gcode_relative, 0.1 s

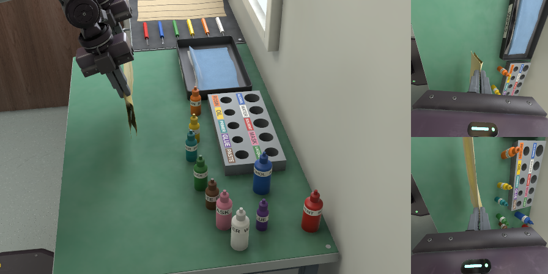R 405 48 974, 31 0 -95, 95 1 31, 2. L 403 250 975, 31 0 -95, 95 1 31, 2. Base. Camera 469 -940 1610, 9 78 -62, 99 -12 -1

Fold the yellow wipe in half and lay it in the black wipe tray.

T1 G91 G1 X0.0 Y5.2 Z0.2 A0.0 B0.0 C0.0 S3.0
T2 G91 G1 X0.0 Y5.0 Z0.0 A0.0 B0.0 C0.0 S3.0
